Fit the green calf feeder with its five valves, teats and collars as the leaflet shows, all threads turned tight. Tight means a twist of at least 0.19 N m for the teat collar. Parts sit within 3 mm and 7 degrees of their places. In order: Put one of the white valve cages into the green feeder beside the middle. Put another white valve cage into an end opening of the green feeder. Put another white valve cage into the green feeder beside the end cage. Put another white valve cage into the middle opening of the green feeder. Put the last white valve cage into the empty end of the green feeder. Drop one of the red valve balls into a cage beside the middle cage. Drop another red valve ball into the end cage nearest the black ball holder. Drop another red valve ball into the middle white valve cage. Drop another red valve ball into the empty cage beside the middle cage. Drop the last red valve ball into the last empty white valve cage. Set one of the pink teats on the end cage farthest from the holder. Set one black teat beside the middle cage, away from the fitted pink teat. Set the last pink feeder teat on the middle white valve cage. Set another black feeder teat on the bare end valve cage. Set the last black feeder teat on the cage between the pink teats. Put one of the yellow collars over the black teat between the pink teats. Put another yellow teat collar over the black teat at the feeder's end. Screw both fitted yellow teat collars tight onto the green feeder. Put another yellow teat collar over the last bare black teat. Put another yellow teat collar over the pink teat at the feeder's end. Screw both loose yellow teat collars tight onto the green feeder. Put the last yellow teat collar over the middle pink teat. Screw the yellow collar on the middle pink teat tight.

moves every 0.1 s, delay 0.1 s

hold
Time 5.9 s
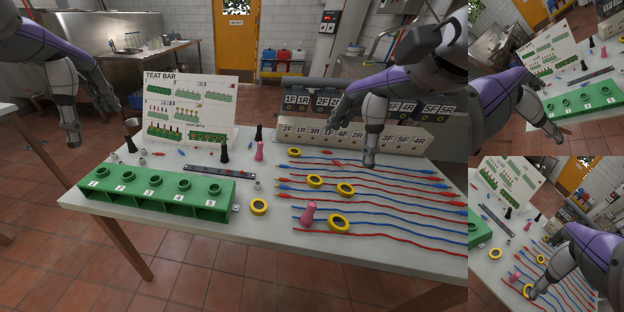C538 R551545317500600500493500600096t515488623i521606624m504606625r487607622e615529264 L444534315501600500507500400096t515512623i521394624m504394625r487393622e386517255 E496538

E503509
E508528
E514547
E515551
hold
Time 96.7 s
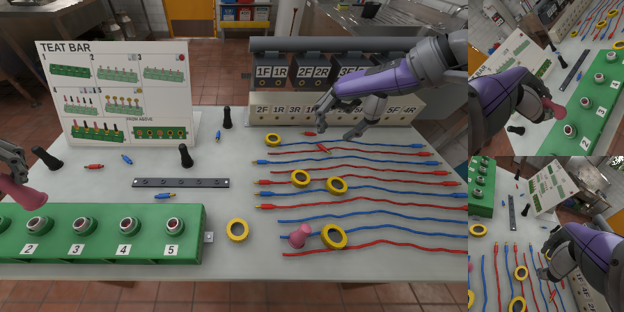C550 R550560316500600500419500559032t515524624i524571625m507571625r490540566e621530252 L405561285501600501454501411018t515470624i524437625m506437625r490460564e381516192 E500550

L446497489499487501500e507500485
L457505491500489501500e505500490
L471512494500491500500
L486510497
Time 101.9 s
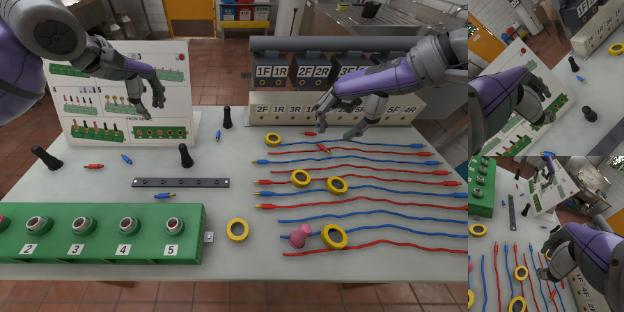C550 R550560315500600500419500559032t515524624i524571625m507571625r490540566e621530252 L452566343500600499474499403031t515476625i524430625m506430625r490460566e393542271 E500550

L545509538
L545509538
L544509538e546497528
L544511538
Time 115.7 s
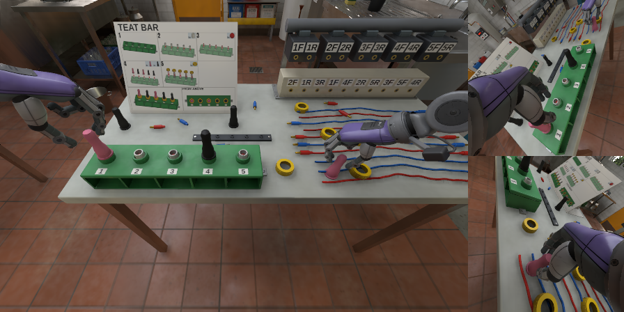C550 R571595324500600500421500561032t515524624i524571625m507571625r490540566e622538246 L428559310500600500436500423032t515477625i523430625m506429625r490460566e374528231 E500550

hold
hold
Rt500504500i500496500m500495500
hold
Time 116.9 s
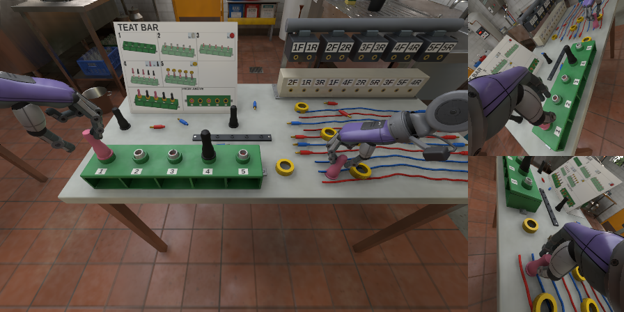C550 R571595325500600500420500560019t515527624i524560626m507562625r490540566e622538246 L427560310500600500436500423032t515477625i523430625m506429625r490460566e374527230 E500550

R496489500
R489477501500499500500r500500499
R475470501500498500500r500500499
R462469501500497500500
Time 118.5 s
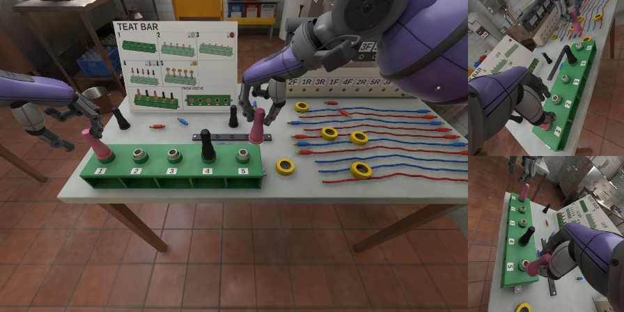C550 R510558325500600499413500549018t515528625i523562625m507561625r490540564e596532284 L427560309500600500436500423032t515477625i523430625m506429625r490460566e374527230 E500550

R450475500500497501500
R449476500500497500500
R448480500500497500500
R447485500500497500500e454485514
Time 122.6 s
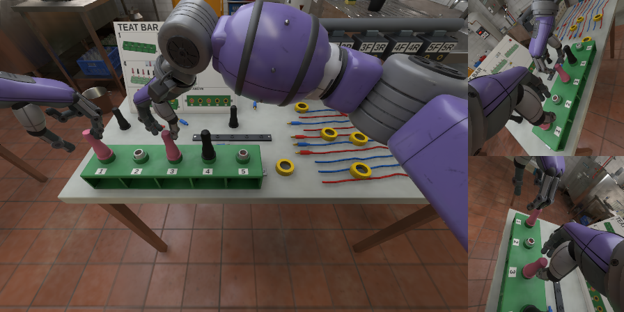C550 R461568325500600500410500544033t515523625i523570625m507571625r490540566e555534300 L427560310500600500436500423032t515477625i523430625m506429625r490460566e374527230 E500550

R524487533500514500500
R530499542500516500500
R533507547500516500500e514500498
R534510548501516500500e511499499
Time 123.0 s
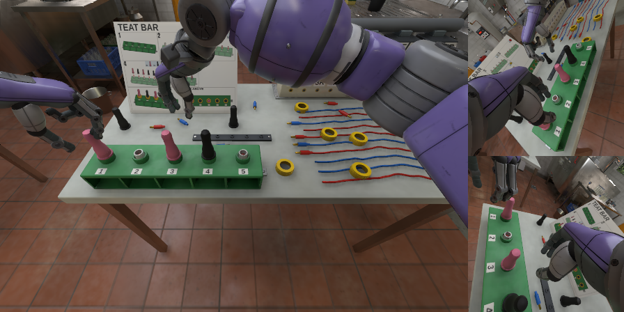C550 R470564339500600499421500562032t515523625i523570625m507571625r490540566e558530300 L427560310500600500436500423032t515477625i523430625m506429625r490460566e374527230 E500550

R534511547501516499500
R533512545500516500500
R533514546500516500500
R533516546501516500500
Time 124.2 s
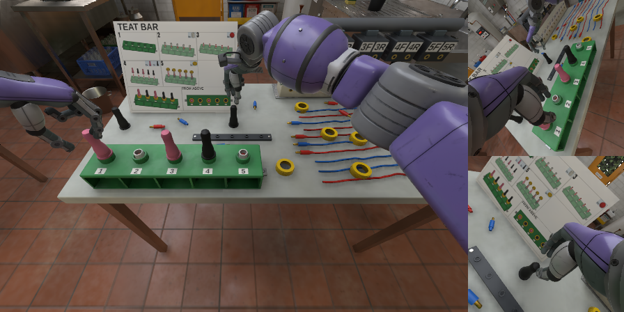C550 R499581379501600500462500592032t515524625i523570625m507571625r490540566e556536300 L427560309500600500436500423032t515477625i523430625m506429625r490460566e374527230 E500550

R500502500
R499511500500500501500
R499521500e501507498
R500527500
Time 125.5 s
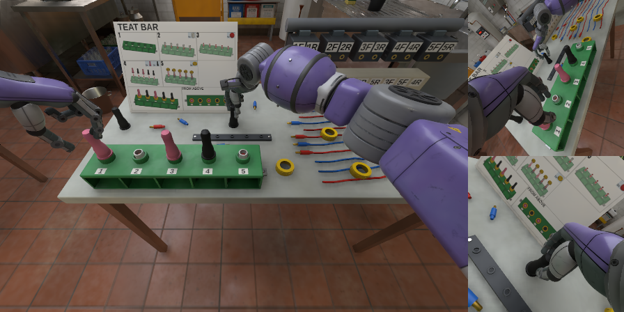C550 R499595379500600500462500592032t515524625i523570625m507571625r490540566e555543299 L427560309500600500436500423032t515477625i523430625m506429625r490460566e374527230 E500550

Rt500506500i500495500m500495500 L484502540500487500500
Rt500505500i500495500m500495500 L481503547500485500500e508514533
Rt500505500i500495500m500495500 L480503551500484500500
Rt500500499i500499500m500495500 L479502552500484500500
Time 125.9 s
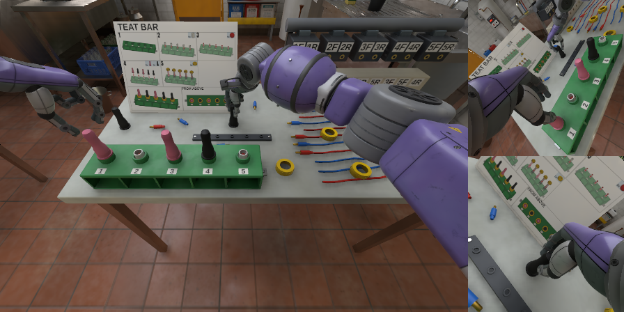C550 R499595379500600500462500592019t515530625i523564626m506564625r490540566e555542299 L421561324500600499449500414032t515477625i523430625m506429625r490460566e376533240 E500550

Rt500503499i500498499m500499499 L479503551501484501500
Rt500504499i500498499 L479503552501483501500
Rr500500499 L479505552501483501500
R500498499500499500500 L479507553501483501500
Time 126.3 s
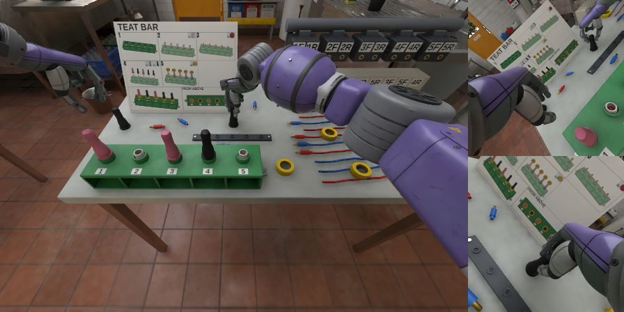C550 R499595379500600500462500592018t515530625i524563625m506562625r490540566e555543299 L413562345501600499470499405032t515477625i523430625m506429625r490460566e383538256 E500550

R500490496500496500500 L479512552501483501500e524499536
R501479491500493500500 L480517549501484501500
R503472478500489500500 L481526544501484501500
R505471465500487500500 L485534536501484501500
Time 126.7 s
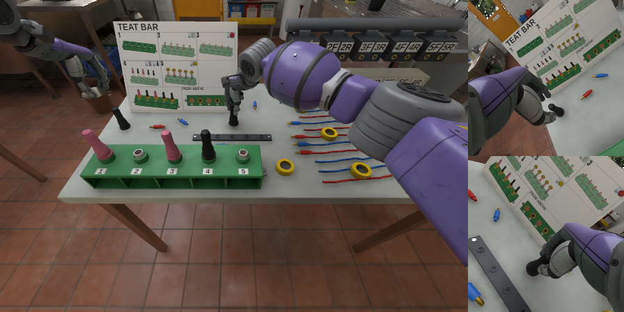C550 R499591378500600500457500590017t515531625i524563625m506563625r490540565e558541299 L404567365501600499493499400032t515477625i523430625m506429625r490460566e393538271 E500550

R506472456500485501500 L490535523501486501500
R506474453500484501500e541489489 L495529511501490501500
R505476452499484500500e536489488 L498517504501494501500
R505477452499485500500 L499506501
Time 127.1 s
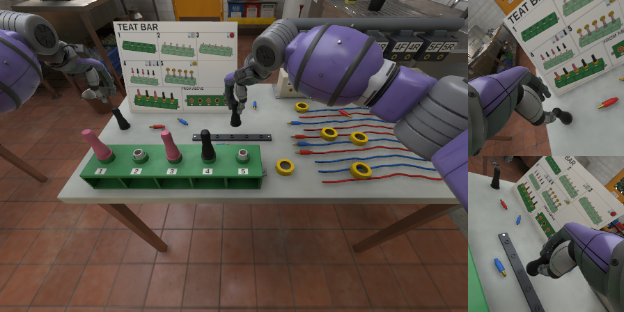C550 R501580362499600501440499580017t515531625i524563625m506563625r490540565e575538295 L400579376501600499512499401032t515477625i523430625m506429625r490460566e400542278 E500550

R505477451499484500500
R506478451499484500500 L500500500
R506478452499484500500
R505480455499485500500
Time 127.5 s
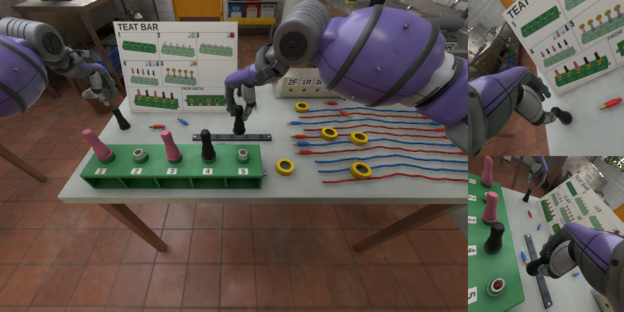C550 R503571342499600501424499565017t515531625i524563625m506563625r490540565e587535290 L399581376500600500514499401032t515477625i523430625m506429625r490460566e400542278 E500550

R504483463499488500500e516491490
R503488472499491500500
R502493485
L500501500
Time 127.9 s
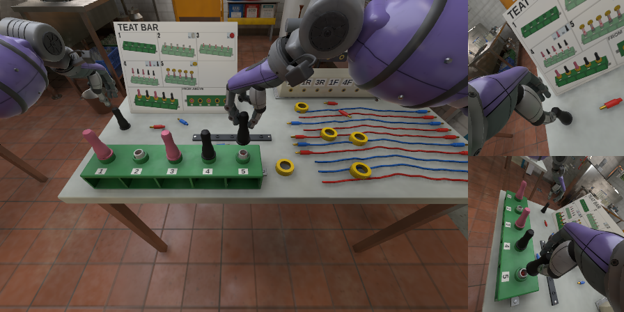C550 R505564327499600501414499551017t515531625i524563625m506563625r490540565e594532286 L399581376500600500514500401032t515477625i523430625m506429625r490460566e400543278 E500550

hold
R499500501499500500500
hold
hold
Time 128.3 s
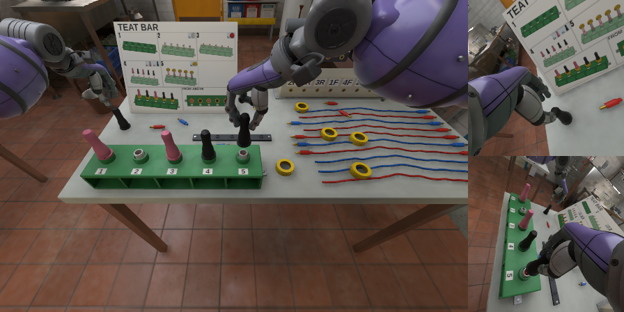C550 R506563325499600500413499550017t515531625i524563625m506563625r490540565e594532286 L400581376500600500514500401032t515477625i523430625m506429625r490460566e400543278 E500550

R500511499500500499500 L500511500
R500521498 L499521500
R500524499 L499528500
R500519500 L500526500
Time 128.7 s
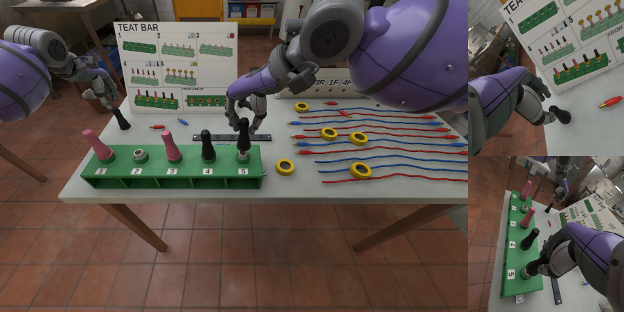C550 R505567325500600500413500550017t515531625i524563625m506563625r490540565e594534286 L399585376500600500514500401032t515477625i523430625m506429625r490460566e401544278 E500550

R500515500 L500522500500501500500
R500513500 L500516499
R500508500 L500508500
hold
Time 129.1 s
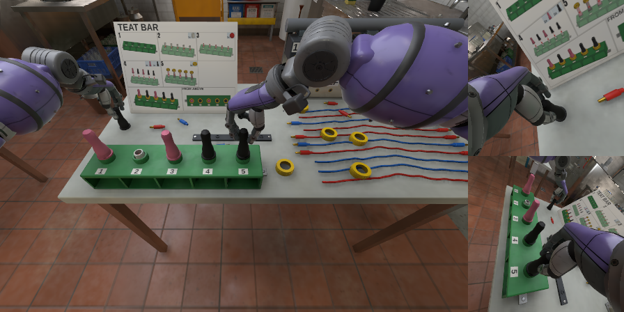C550 R505574325500600500413500550017t515531625i524563625m506563625r490540565e594537285 L399594376500600500513500401032t515477625i523430625m506429625r490460566e402548278 E500550

hold
hold
hold
hold
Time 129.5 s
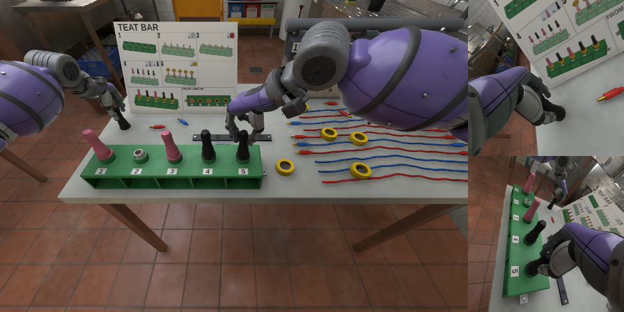C550 R505575325500600500413500550017t515531625i524563625m506563625r490540565e594538285 L399595376500600500513500401032t515477625i523430625m506429625r490460566e402548278 E500550

hold
Rt501503499 Lt500498500
Rt500501500i500499500 Lt500493500i500504500m500504500
Rt500499500i500501500m500501500
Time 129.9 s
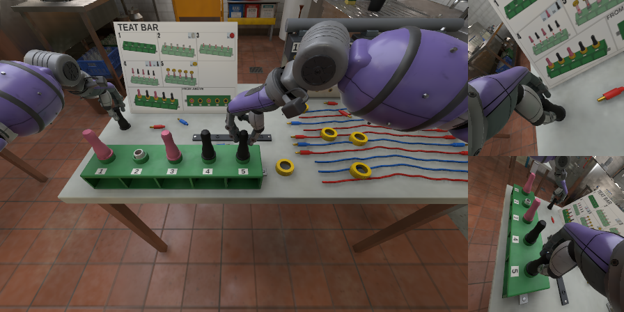C550 R505575325500600500413500550017t515531625i524563625m506563625r490540565e594538285 L399595376500600500513500401032t515476625i523430625m506429625r490460566e402548278 E500550

Rt500499500 Lt500494499i500504500m500504500
Rt500498500i500502500m500502500 Lt500495499i500505500m500504500
Rt500498500i500503500m500503500 Lt499496500m500504500
Rt500497500i500504500m500504500 Lt499502500i500505500m500499500
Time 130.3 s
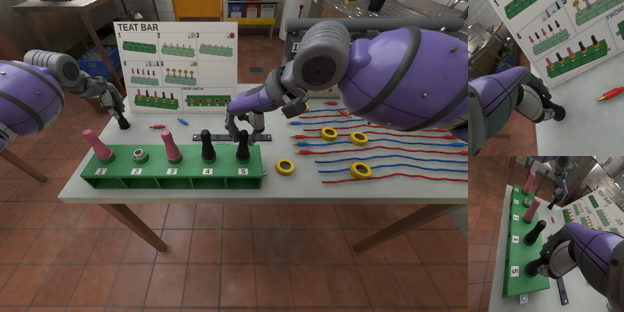C550 R505575325500600500413500550020t515529625i524564626m506564625r490540565e594538285 L399595376500600500513500401019t516469624i523435625m506434625r490460566e402548278 E500550

Rt500491500i500508500m500509500r500500501 Lt500500499i501500500m500500499
R500498500t500487500i500512500m500513501 Li500499500r500500499
R500486500500502500500t500484500i500515500m500516501 Lt501497500i500500499m500502500
R502474501500504500500m500510500 L501498499t500498500
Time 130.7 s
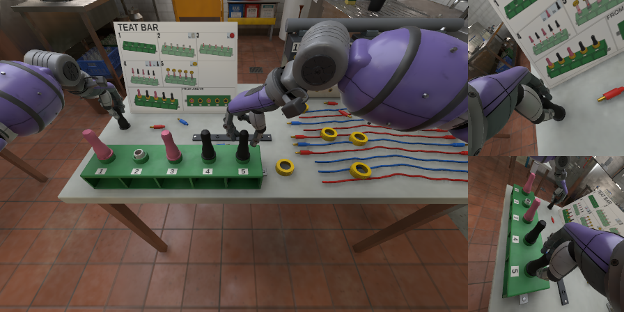C550 R505575325500600500413500550038t515521625i524573626m506574625r490540565e594538285 L399595376500600500513500401019t515470624i524436626m506435625r490460566e402548278 E500550

R512470504500506500500 L503488495500503500500i500501500r500500499
R524477508500507500500e515485490 L507477489500507500500
R540489513500508500500 L517471478501511500500
R551501516500509500500 L526471466500514500500
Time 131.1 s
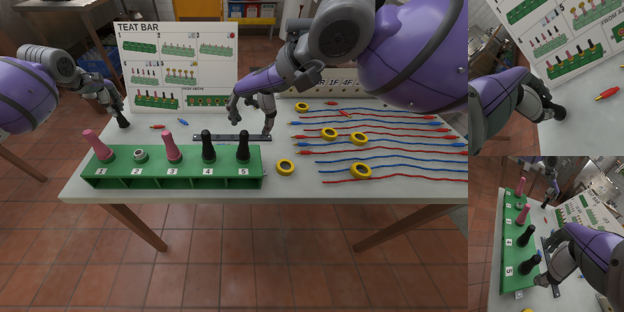C550 R510564327500600500417500556059t514510625i524584626m506584625r490540566e597532283 L401590374500600500509500400018t515469624i524437625m506435625r490460565e399547276 E500550

R557510519500510500500 L531473457500516500500e472492470
R555513519500509500500 L532476456499515500500e476490472
R554515518500509499500 L532479456499515500500e480491474
R556515519500509499500 L533479455499515499500e483491476
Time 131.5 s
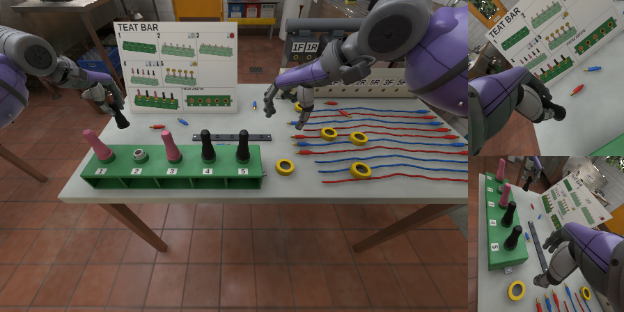C550 R531567334500600500425500567059t514509625i524584626m506584625r490540566e607533274 L412579359499600501488501401018t515469624i524437625m506435625r490460564e389544264 E500550

R556515519500509500500 L534479455499516499500e485491477
R555514518500509500500 L533479456499515499500e488490481
R554515518500509499500 L532479457499515499500e490490483
R554514519500509499500 L531479458499514499500e492490486
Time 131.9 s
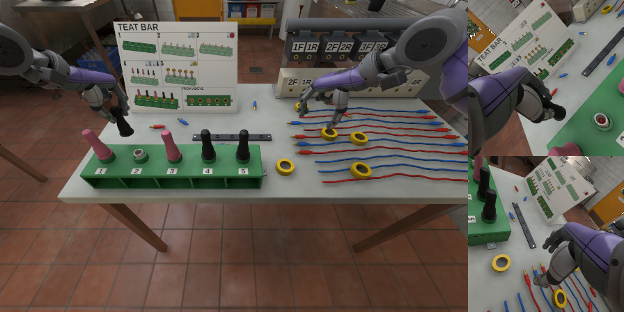C550 R554573342500600499435500576059t514509625i524584626m506584625r490540566e614535265 L426570341499600501467501406018t515469624i524437625m506435625r490460564e382540255 E500550

R555515519500510500500 L527483465499512500500
R556515518501510500500 L520487473499510500500
R554516518501509499500 L511493486
R554518518500509499500
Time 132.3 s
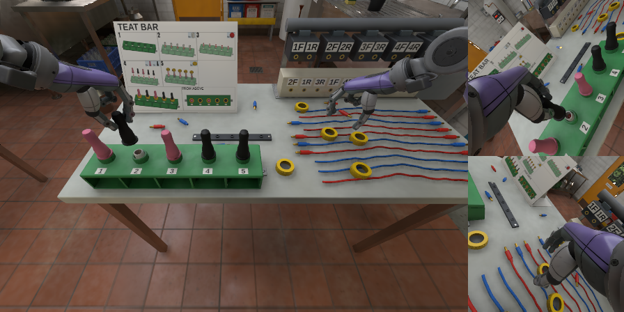C550 R577579350499600500445500584059t514509625i524584626m506584625r490540566e616536261 L437563326499600501452500412018t515469624i524437625m506435625r490460564e380537250 E500550

R552522518500509500500e496505506 L501500500
R549524517500509500500e494505508
R538525513500508499500e494506508
R523524508500506499500
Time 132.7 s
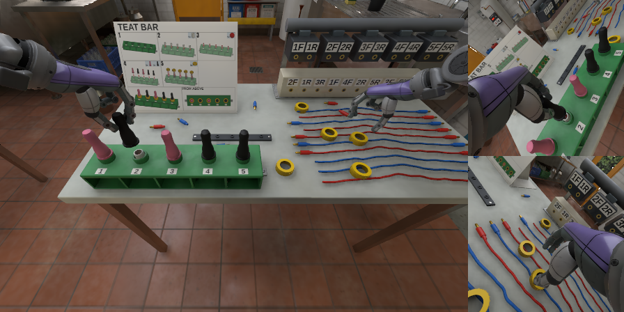C550 R598587357499600499456500590059t514509625i524584626m506584625r490540566e614538263 L438563325499600500450500413018t515469624i524437625m506435625r490460564e380537250 E500550

R510516504
R503505501
hold
hold
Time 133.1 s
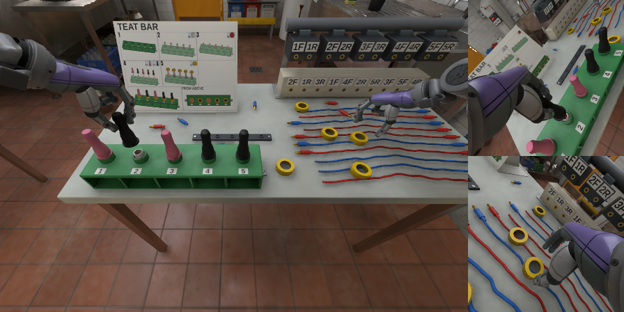C550 R605594359500600499461501592059t514509625i524584626m506584625r490540566e613540265 L438563325500600500450500413018t515469624i524437625m506435625r490460564e380537250 E500550

hold
hold
R499510501501501500500 L500511500
R499520501 L500521500500500499500
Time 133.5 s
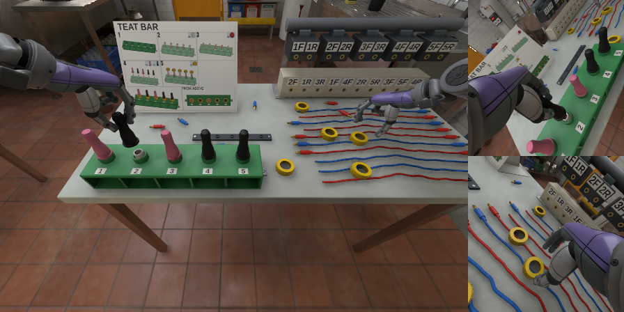C550 R605594359500600500461500592059t514509625i524584626m506584625r490540566e613540265 L438563325500600500450500413018t515469624i524437625m506435625r490460564e380537250 E500550

R499525501 L500523500
R500522501 L500519501
R500518500 L500515500
R500515499 L500513500
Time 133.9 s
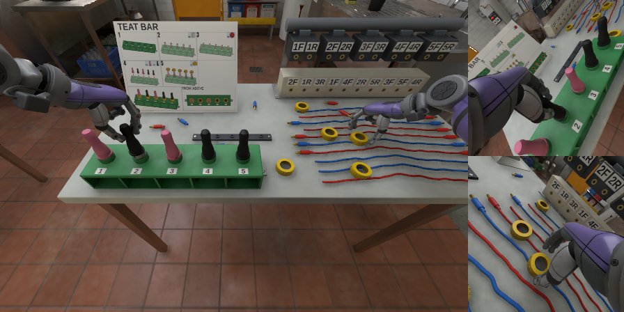C550 R604603359500600500462500592059t514509625i524584626m506584625r490540566e612544265 L438572325500600500450500413018t515469624i524437625m506435625r490460564e379539248 E500550

R499508500 L500508500
R500503500
hold
hold
